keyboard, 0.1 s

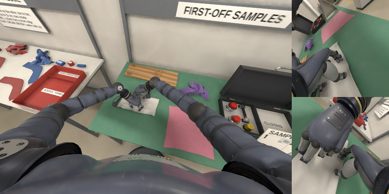R -45 678 437, 0 100 0, -96 0 26, 39, tips 15 20 124, 24 74 126, 7 74 125, -10 40 66, -21 39 60. L -76 681 338, 0 100 0, -96 0 26, 41, tips 15 -18 125, 24 -74 125, 6 -74 125, -10 -40 66, -21 -39 59. Base. Head 6 57. Camera 1547, 0 84 54, 100 0 0

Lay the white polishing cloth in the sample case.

R> f2 L> x1
